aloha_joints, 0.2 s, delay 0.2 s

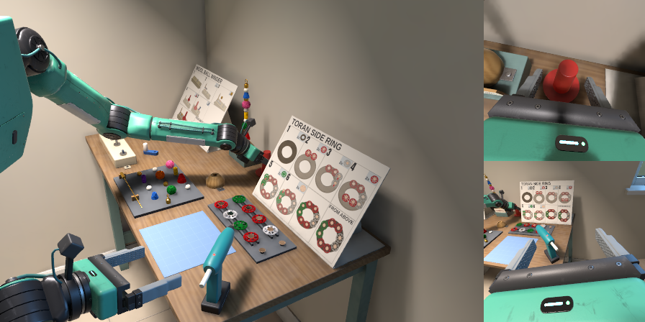R joints -10 24 -6 130 -118 43 -41, 494 -143 265, 68 71 -19, 73 -67 12, 110. L joints 14 44 -11 70 11 -41 -133, 654 676 56, 62 45 -64, 59 -81 0, 79. Torso joints 750. Base. Camera 693 -655 742, -8 88 -46, 100 9 0
[0.251, 0.766, -0.189, 1.216, 0.187, -0.720, -2.317, 0.72, -0.168, 0.423, -0.107, 2.270, -2.062, 0.745, -0.715, 1.00, 0.750, 0.000, 0.000, 0.000]

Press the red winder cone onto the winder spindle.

[0.305, 0.747, -0.215, 1.120, 0.191, -0.667, -2.342, 0.72, -0.170, 0.423, -0.106, 2.272, -2.061, 0.744, -0.716, 1.00, 0.750, 0.000, 0.000, 0.000]
